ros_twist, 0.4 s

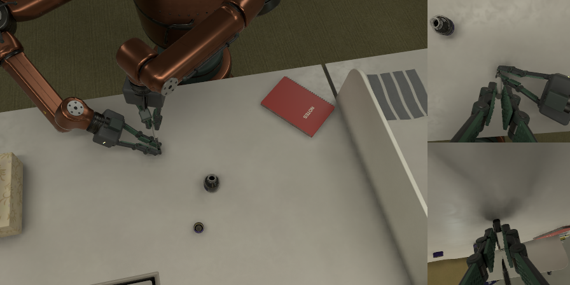R 598 -210 34, 28 78 -56, -94 34 1, 14. L 605 -194 195, 1 0 -100, -34 -94 0, 11. Camera 1187 -151 1138, -46 11 -88, 19 98 2

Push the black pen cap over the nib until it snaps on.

right_twist: {linear: {x: 0.000, y: 0.000, z: 0.000}, angular: {x: 0.00, y: 0.00, z: 0.00}}
right_gripper: {position: 0.010}
left_twist: {linear: {x: -0.010, y: 0.000, z: -0.021}, angular: {x: 0.00, y: 0.00, z: 0.00}}
left_gripper: {position: 0.009}
